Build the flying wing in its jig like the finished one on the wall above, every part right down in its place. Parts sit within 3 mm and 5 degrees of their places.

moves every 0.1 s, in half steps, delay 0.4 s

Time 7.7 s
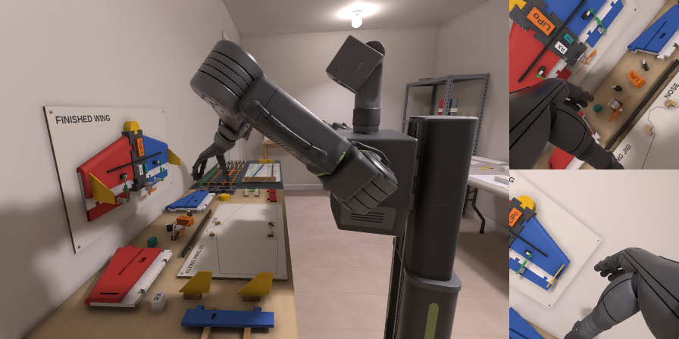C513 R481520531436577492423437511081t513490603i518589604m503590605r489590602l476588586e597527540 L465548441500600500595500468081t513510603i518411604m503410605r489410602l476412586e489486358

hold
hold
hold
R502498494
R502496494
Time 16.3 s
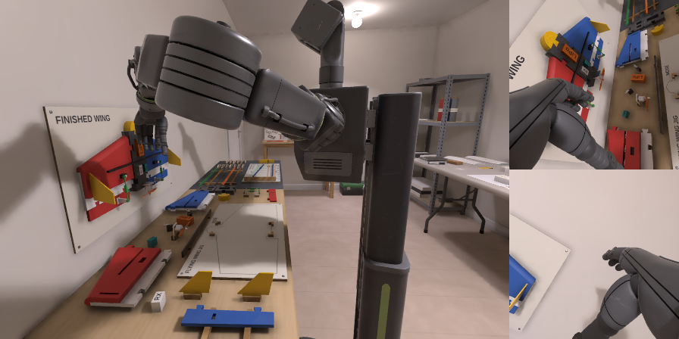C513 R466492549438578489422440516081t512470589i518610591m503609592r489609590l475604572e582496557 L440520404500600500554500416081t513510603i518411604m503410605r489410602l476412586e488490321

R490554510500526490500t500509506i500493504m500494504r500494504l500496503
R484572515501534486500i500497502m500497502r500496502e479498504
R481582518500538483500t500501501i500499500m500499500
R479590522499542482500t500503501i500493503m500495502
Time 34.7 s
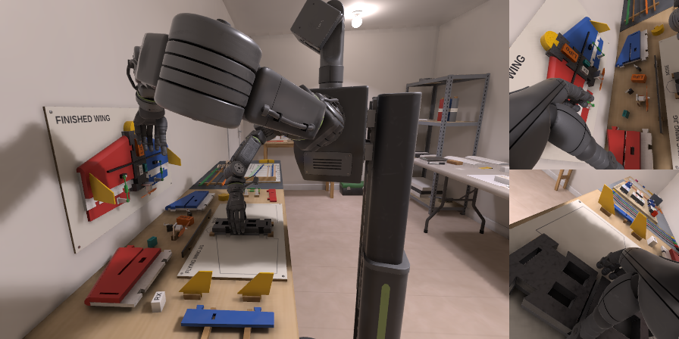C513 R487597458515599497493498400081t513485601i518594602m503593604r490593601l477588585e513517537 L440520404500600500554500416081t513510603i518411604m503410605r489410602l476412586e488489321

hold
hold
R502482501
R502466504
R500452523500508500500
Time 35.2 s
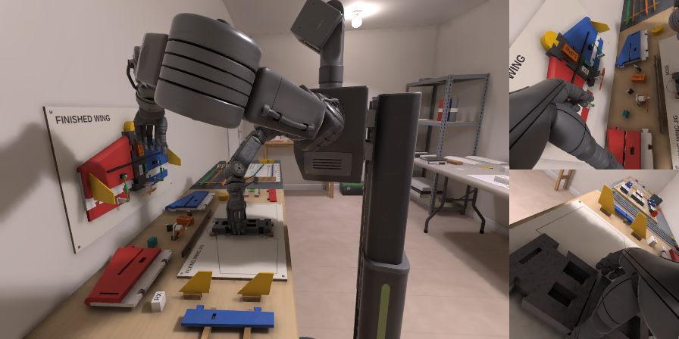C513 R487597458515599497493498400081t513485602i517592602m503593604r490593601l477591584e513517537 L440520404500600500554500416081t513510603i518411604m503410605r489410602l476412586e488489321

R501450546500516500500
R499458564502524501500e549464544
R501470576500528503500e558470546
R500482580500530503500e562476544
R500488583500532503500
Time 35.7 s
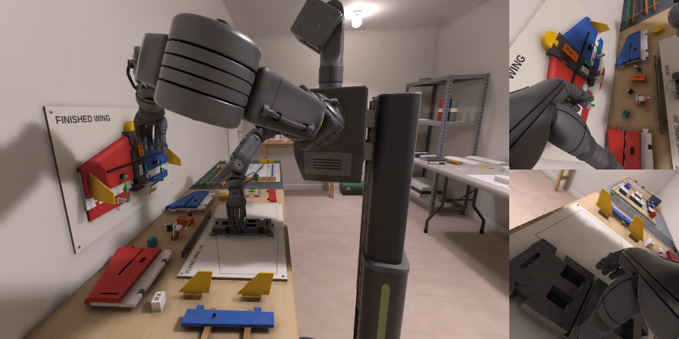C513 R486593458514599497493498400081t513485602i517592602m503593604r490593601l477590584e514515538 L440520404500600500554500416081t513510603i518411604m503410605r489410602l476412586e488489321

R497490590502534504500
R498490599503538502500
R497490610503542502500
R497490620503546502500e594488535
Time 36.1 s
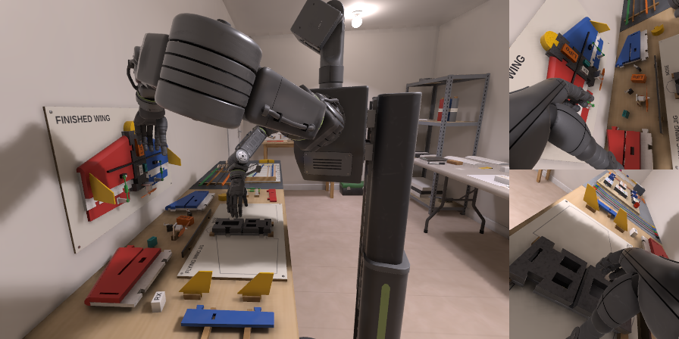C513 R486587470513599495478498402081t513485602i517592602m503593604r490593601l476591584e524509546 L440520404500600500554500416081t513510603i518411604m503410605r489410602l476412586e488489321

R498490626505548504500e593486530
R497490628505550504500e596496522
R497490628505550504500e592506517
R497490628505550504500e583504512
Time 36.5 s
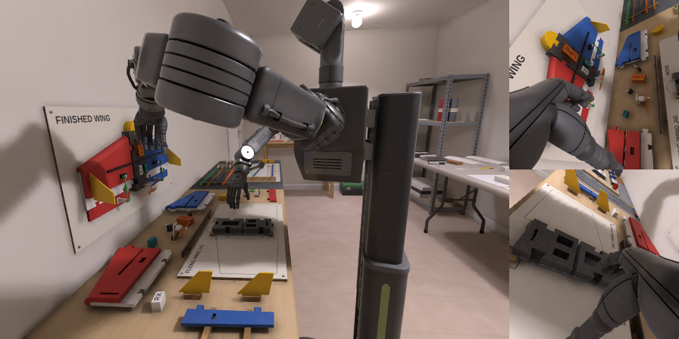C513 R485585486510599493458498409081t513485602i517592602m503593604r490593601l476591584e537507554 L440520404500600500554500416081t513510603i518411604m503410605r489410602l476412586e488489321

R497492628506548502500
R497490628506548502500
R497490628506548502500
R495490626506550502500t500501500
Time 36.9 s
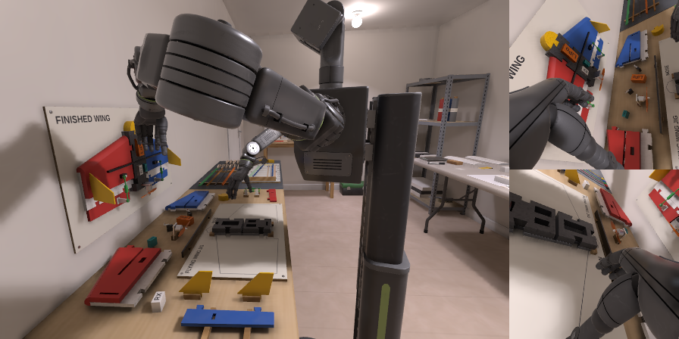C513 R484584507506600493434499425081t513485602i517592602m503593604r490593601l476591584e554506558 L440520404500600500554500416081t513510603i518411604m503410605r489410602l476412586e488489321

R495490626506550502500
R495490626506550502500
R497490628507550500500
R495490626507548500500
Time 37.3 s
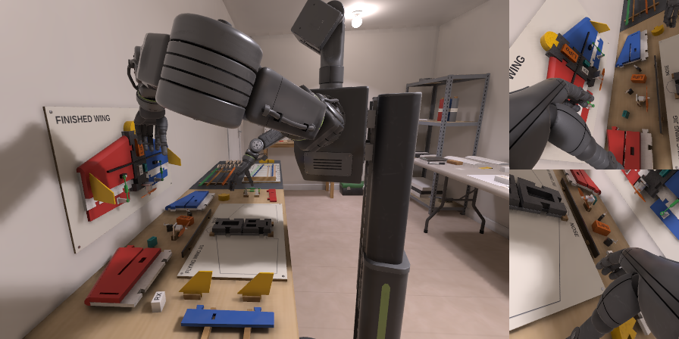C513 R483583528503600494416500446081t513485602i517592602m503593604r490593601l476592583e565507559 L440520404500600500554500416081t513510603i518411604m503410605r489410602l476412586e488489321

R495490616506546499500
R495492604504540501500e493492502
R497494580504532501500
R497494558504522501500
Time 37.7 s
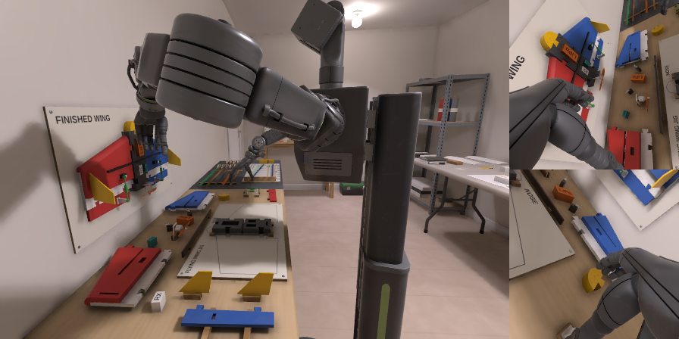C513 R482581549501600497404500472081t513486602i517592602m504593604r490593601l476592583e571507559 L440520404500600500554500416081t513510603i518411604m503410605r489410602l476412586e488489321

R499496532
R500496513503506500500
R500498503
hold
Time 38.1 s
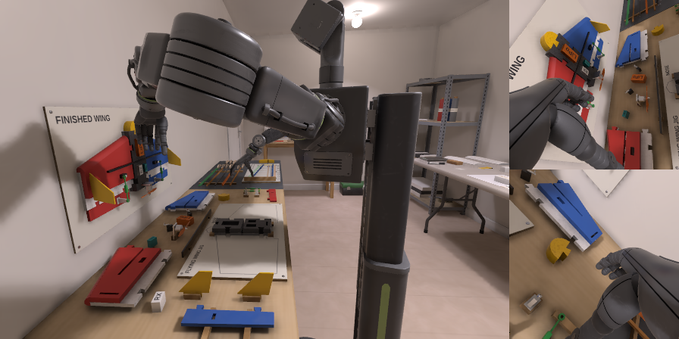C513 R481580567501600498400500496081t513486602i517592602m504593604r490593601l476592583e571506559 L440520405500600500554500416081t513510603i518411604m503410605r489410602l476412586e488489321

hold
hold
hold
R502498497
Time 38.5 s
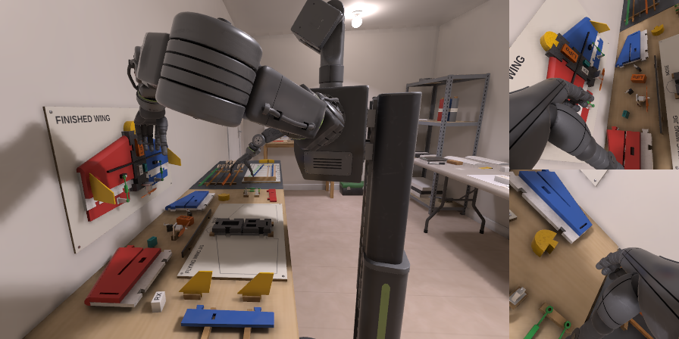C513 R481580572501600500400501501081t513486602i517592602m504593604r490593601l476592583e570506559 L440520404500600500554500416081t513510603i518411604m503410605r489410602l476412586e488489321

hold
R501498496
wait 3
B499500500
B493496500
B482490500
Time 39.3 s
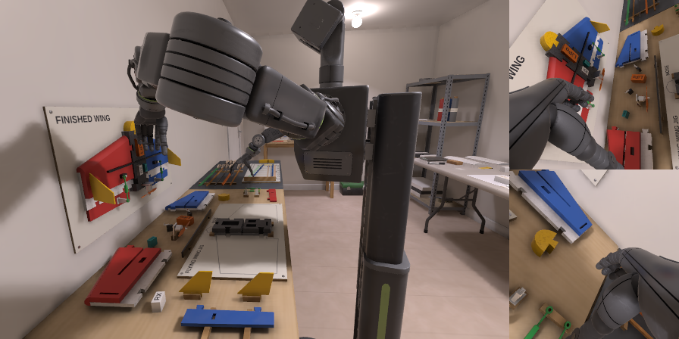C513 R480580571501600500400501501081t513486602i517592602m504593604r490593601l476592583e570506559 L440520404500600500554500416081t513510603i518411604m503410605r489410602l476412586e488489321

B470483500
B459478500
B451473500
B446471500
B446471500
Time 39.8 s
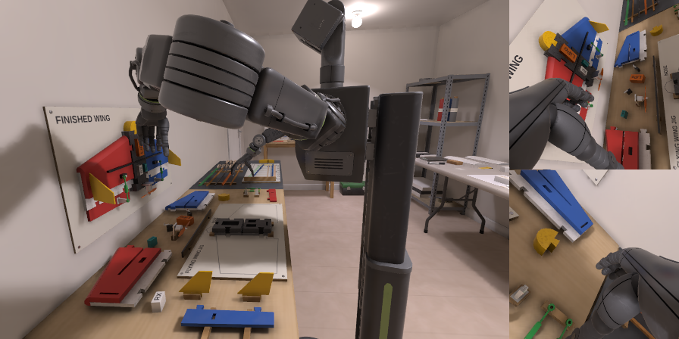C513 R481580571501600500400501501081t513486602i517592602m504593604r490593601l476592583e574506560 L441520404501600500554500416081t513510603i518411604m503410605r489410602l476412586e492489321

B449472500
R497500498 B455475500
B463480500
B475486500
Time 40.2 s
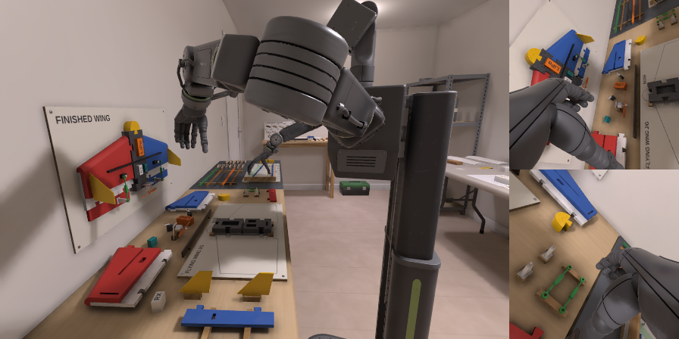C513 R507579575500600500400500501081t513486602i517592602m504593604r490593601l476592583e597506563 L466519408500600500554500416081t513510603i518411604m503410605r489410602l476412586e514489324

B488493500
hold
hold
hold
